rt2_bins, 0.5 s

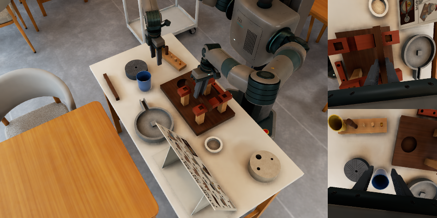R 527 -220 178, 0 0 -100, 0 100 0, 58. L 461 92 157, 21 1 -98, 98 1 21, 19. Base. Camera 1015 804 1258, -27 -53 -81, -87 49 -4

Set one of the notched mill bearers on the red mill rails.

0 128 128 128 128 128 128 140 125 128 126 128 133 128 255 128 128 128
